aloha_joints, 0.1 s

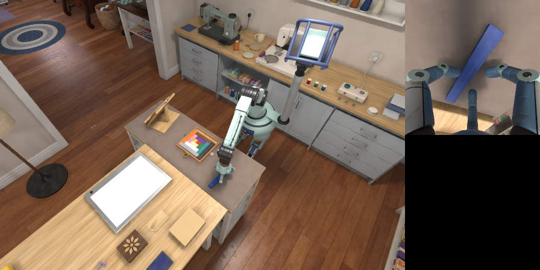R joints -15 35 78 -3 57 -70, 549 147 888, 1 0 -100, 7 100 0, 50, tips 0 -33 134, 28 17 134, -29 17 134. Torso joints 210. Base. Camera 1125 480 2126, -47 -41 -79, -66 76 0
[-0.257, 0.608, 1.359, -0.056, 0.995, -1.213, 0.35, 0.000, -0.033, 0.134, 0.028, 0.017, 0.134, -0.029, 0.017, 0.134, 0.210, 0.000, 0.000, 0.000]

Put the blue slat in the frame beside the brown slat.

[-0.256, 0.625, 1.374, -0.056, 0.962, -1.213, 0.35, 0.000, -0.034, 0.135, 0.028, 0.017, 0.134, -0.028, 0.017, 0.134, 0.210, 0.000, 0.000, 0.000]
